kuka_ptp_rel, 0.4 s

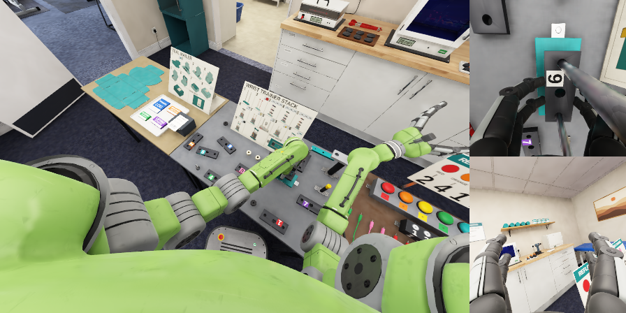R joints 25 -19 59 67 65 44 3, 531 -572 441, 40 -84 37, -84 -50 -21, 126, tips 18 -74 147, 18 74 147, -18 74 147, -18 -74 147. L joints -42 21 29 42 33 -107 -130, 480 -161 48, 5 -3 -100, 89 -45 6, 43, tips 19 49 146, 18 -10 146, -18 -9 147, -18 50 147. Torso joints 737. Base. Camera 100 10 807, 49 10 -87, 19 -98 0

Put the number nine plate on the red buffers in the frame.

R: PTP_REL {A1 0.01, A2 0.10, A3 -0.05, A4 -0.09, A5 -0.02, A6 0.00, A7 0.03}
L: PTP_REL {A1 0.02, A2 0.48, A3 -0.96, A4 -0.47, A5 -0.62, A6 1.29, A7 -0.63}
L: GRIP(28.0)
